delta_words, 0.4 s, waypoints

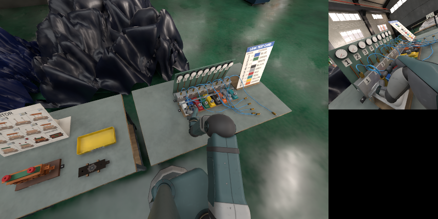R 188 762 473, -52 32 79, 82 -6 57, 3, tips 18 34 107, 19 58 106, 6 45 62. Base. Head 70 60. Camera 1643, 0 87 50, 100 0 0

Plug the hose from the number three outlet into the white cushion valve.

R down 10 tipaway 3 ccw 1 tipright 4 close 3t502520488i504482487m500499500 B500500500
